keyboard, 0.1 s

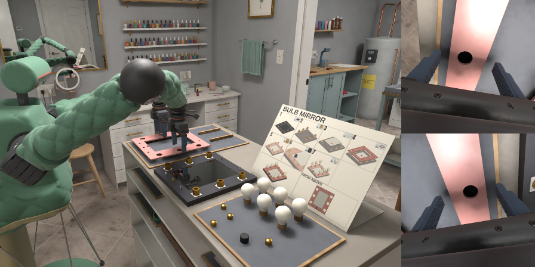R -106 502 1204, 0 100 0, 50 0 -87, 89. L -213 502 1391, 0 100 0, 49 0 -87, 89. Base. Camera 552, -1 35 94, 100 2 0

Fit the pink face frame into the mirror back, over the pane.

R> f3 L> f3
